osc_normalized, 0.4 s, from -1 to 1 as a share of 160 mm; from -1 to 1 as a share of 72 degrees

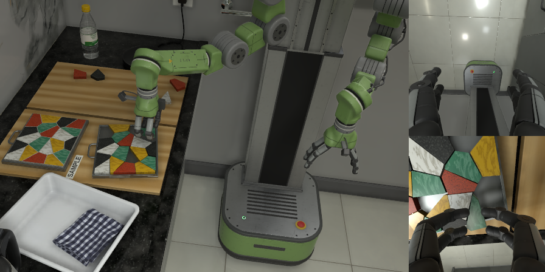R 365 -504 52, 0 0 -100, -100 7 0, 18, tips 18 -19 130, 18 15 131, -18 23 131, -18 -25 131. L 381 77 26, 0 0 -100, 0 -100 0, 126, tips 18 74 147, 18 -74 147, -18 -74 147, -18 74 147. Base. Camera 1405 -278 978, -75 -3 -66, -11 99 7

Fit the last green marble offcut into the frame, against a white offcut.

[0.012, 0.006, -0.037, -0.001, 0.001, 0.018, 0.95, 0.000, 0.000, 0.000, 0.000, 0.000, 0.000, 0.000, 0.000, 0.000, 0.000, 0.000, 0.000, 0.000, 0.000, 0.000, 0.000, 0.000, 0.000, -1.00, 0.000, 0.000, 0.000, 0.000, 0.000, 0.000, 0.000, 0.000, 0.000, 0.000, 0.000, 0.000, 0.000, 0.000, 0.000]
